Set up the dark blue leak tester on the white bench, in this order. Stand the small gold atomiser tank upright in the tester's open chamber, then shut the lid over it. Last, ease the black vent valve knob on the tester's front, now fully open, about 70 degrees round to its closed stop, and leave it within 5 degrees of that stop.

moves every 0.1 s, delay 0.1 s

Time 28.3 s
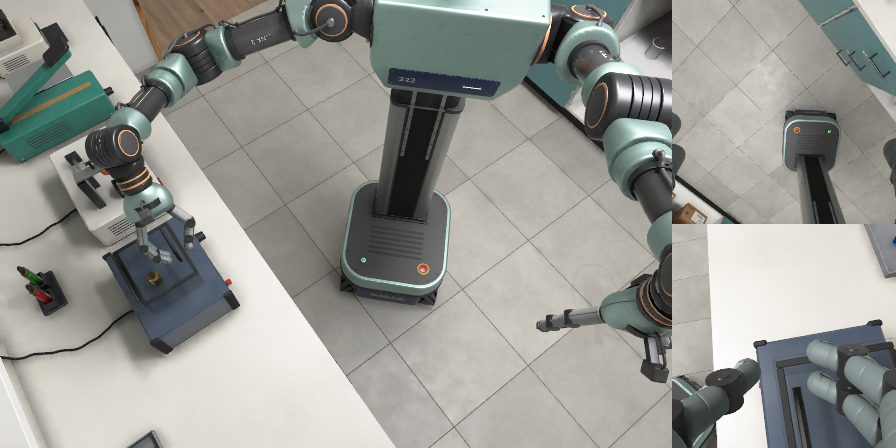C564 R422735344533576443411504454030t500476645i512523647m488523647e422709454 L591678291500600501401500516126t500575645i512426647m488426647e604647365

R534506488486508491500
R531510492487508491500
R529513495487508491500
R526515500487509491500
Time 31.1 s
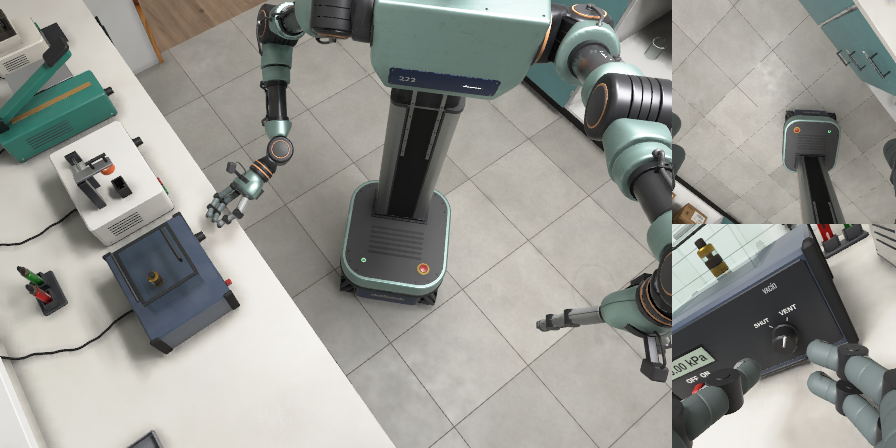C564 R423789390435520427441547566030t500476645i512523647m488523647e461737502 L592679291500600501401500516126t500575645i512426647m488426647e604647365

hold
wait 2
R500499500
hold
R500499500
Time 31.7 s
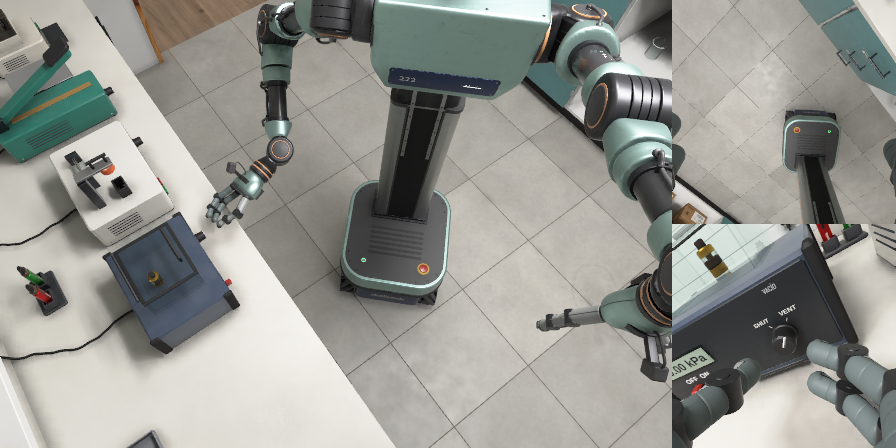C564 R423789390434520427441547566030t500476645i512523647m488523647e462737502 L592679291500600501401500516126t500575645i512426647m488426647e604647365

hold
hold
R498499498
R494500493
R489502488
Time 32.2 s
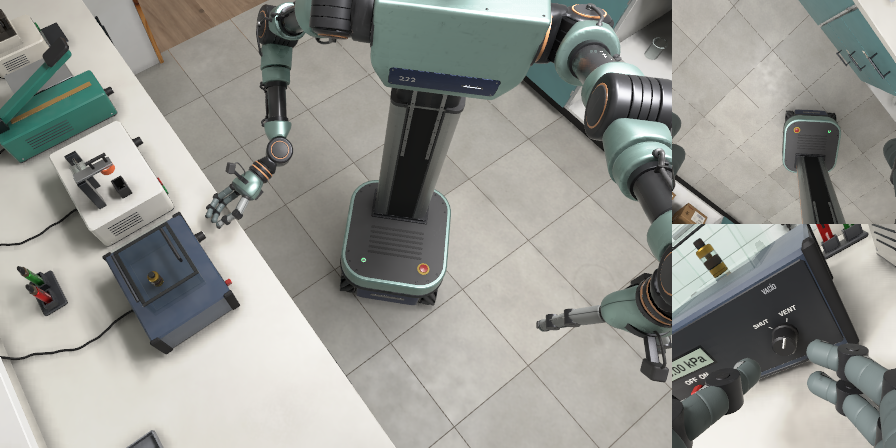C564 R422789389434520427441547566030t500476645i512523647m488523647e461738501 L592679291500600500401500516126t500575645i512426647m488426647e604647365

R487504486
R488503487
R490502489
R493501493
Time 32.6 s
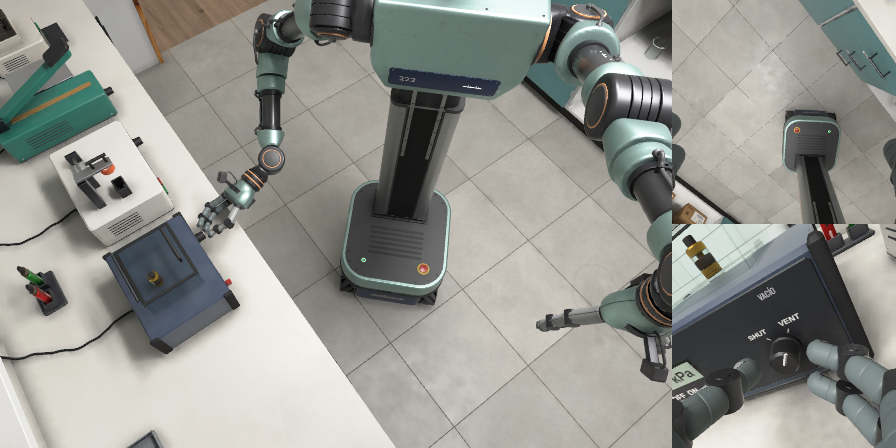C564 R416791383434520427441547566030t500476645i512523647m488523647e459741495 L591679291500600501401500516126t500575645i512426647m488426647e604647365

R496500497
hold
R500499500
R501499500t500504500i500496500m500496500
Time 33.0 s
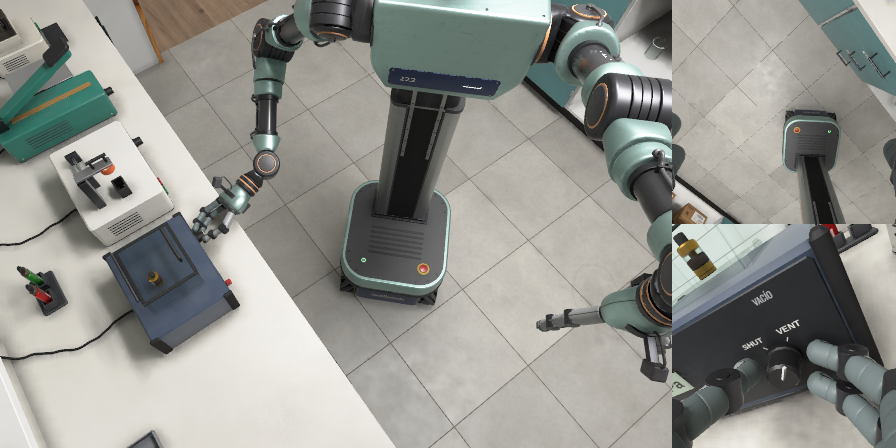C564 R415791381434520427441547566030t500476645i512523647m488523647e459741494 L591679291500600500401500516126t500575645i512426647m488426647e604647365

Ri500495500m500495500
Rt500505500i500495500m500495500
Rt500504500i500495500m500495500
Rt500504500i500495500m500495500
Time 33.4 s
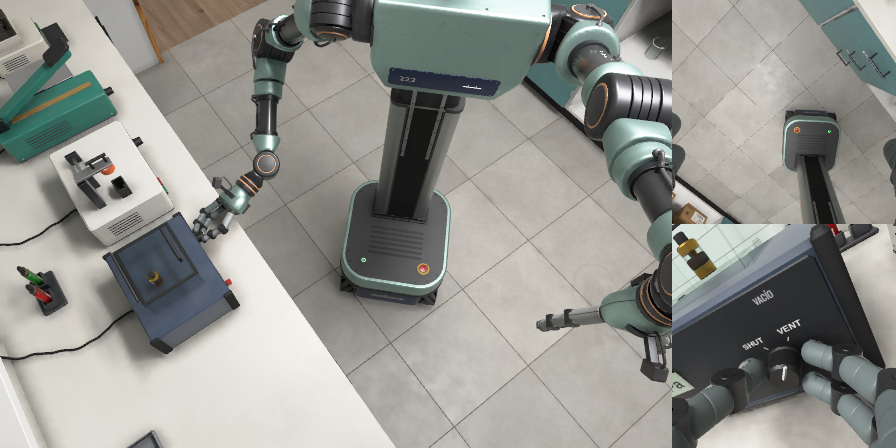C564 R415791381434520427441547566021t500481645i512518647m488518647e459742494 L592679291500600501401500516126t500575645i512426647m488426647e604647365

Rt500504500i500495500m500495500
Rt500499500i500495500m500495500
Rt500504498i500496498m500496498
Rt500515494i500489495m500489495
Rt500524488i500483492m500483492
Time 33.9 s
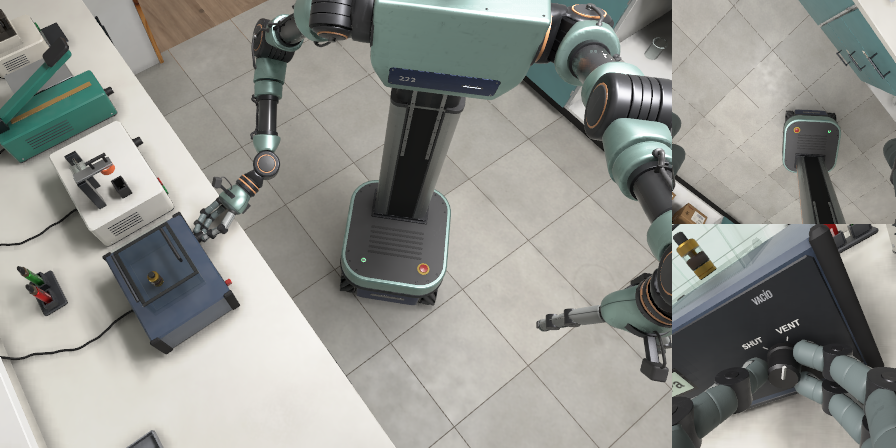C564 R414791381434520427441547566013t500483645i512514646m488513646e459742494 L591679291500600500401500516126t500575645i512426647m488426647e604647365

Rt500526487i500481492m500482492
R501498501503500503500i500480491m500482492
R501498501507500505500
R501498501511500507500
R501498501514499510500
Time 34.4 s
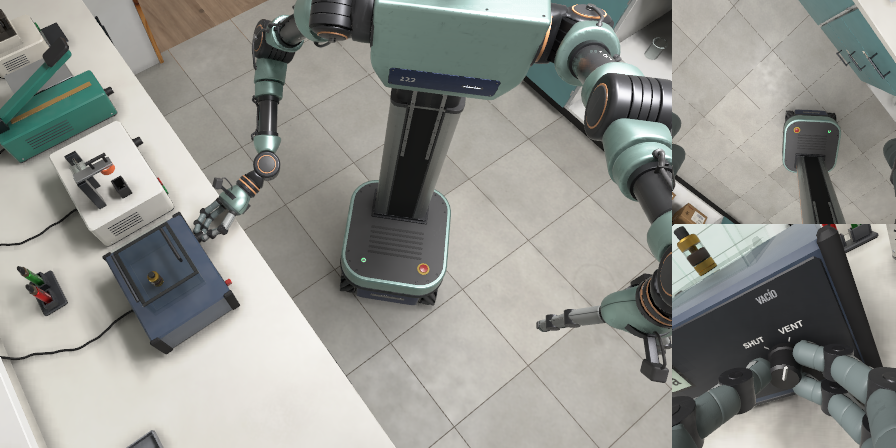C564 R415791381433522429440539570012t500484645i512514646m488513646e459742493 L591679291500600501401500516126t500575645i512426647m488426647e604647365

R501499501515499511500
R501499501515500511500
R501499501515500511500
R501499501515500511500
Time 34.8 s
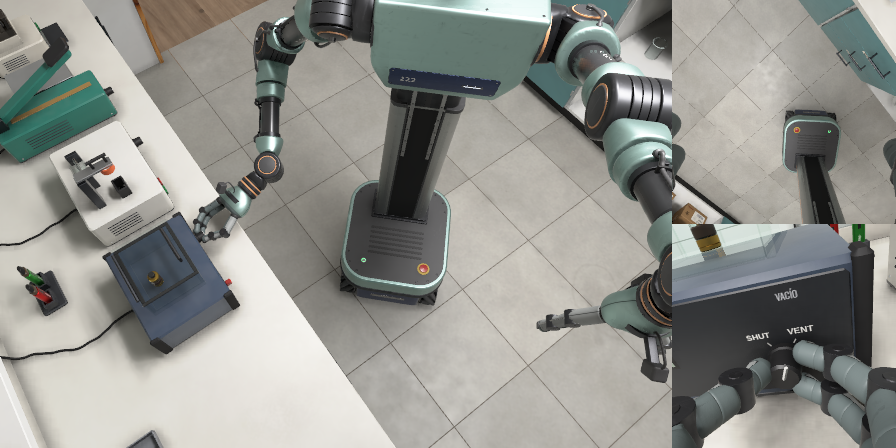C564 R415791380430526434436515575012t500484645i512514646m488513646e460743492 L592679291500600501401500516126t500575645i512426647m488426647e604647365

R501499501515500510500
R501499501514499510500
R501499501514499511500
R501499501515500511500
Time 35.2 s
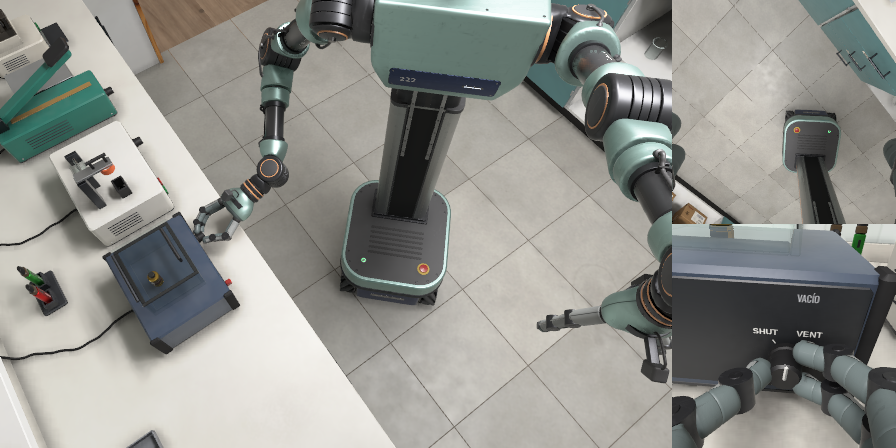C564 R415791380425528441435485575012t500484645i512514646m488513646e464747490 L592679291500600501401500516126t500575645i512426647m488426647e604647365

R501499501515500510500
R501499501515500510500
R501499501515500510500
R501499502514500510500
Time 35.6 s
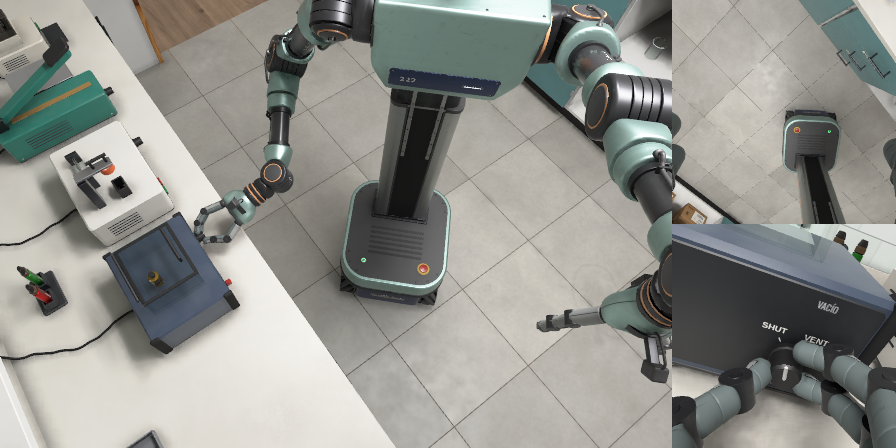C564 R415791380420529448440458568012t500484645i512514646m488513646e468751487 L592679291500600501401500516126t500575645i512426647m488426647e604647365

R501499502512499509500
R501499502510500507500
R501499502509500506500
R501499502509500506500
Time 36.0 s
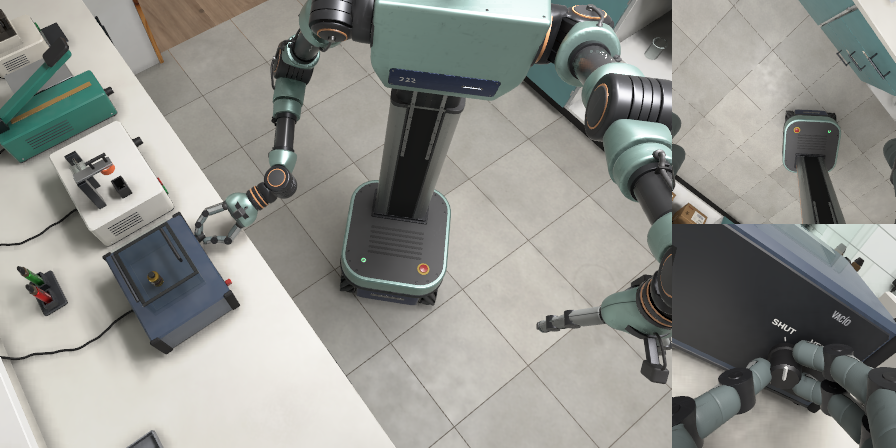C564 R415791380416527452447440559012t500484645i512514646m488513646e472753484 L592679291500600501401500516126t500575645i512426647m488426647e604647365

R500498502509500506500
R500498502509500506500
R501499502507500505500
R500499502505500504500
